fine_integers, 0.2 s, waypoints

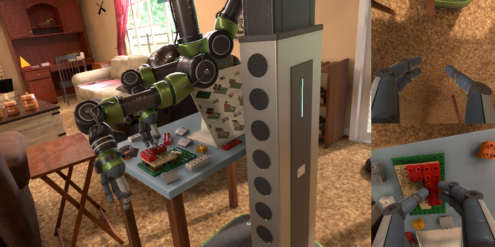R 260 258 79, 0 0 -100, 100 -7 0, 17, tips 0 -17 145, 12 17 146, -12 17 146. L 71 499 50, 0 0 -100, -100 0 0, 42, tips 0 30 145, 12 -29 146, -12 -29 147. Base. Camera -550 734 462, 74 -59 -33, -65 -75 -13
26017,25791,7862,22944,21454,36,1667,0,-1706,14501,1151,1670,14611,-1152,1673,14614,7132,49910,5017,-22163,22225,-15,4220,0,3006,14514,1152,-2926,14648,-1151,-2923,14652,0,0,0

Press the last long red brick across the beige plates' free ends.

25947,25784,7920,22944,21453,33,951,0,-1307,14501,1151,1271,14611,-1152,1273,14614,7085,49887,5056,-22222,22260,32,4171,0,2931,14441,1151,-2889,14577,-1151,-2954,14658,16,4,0
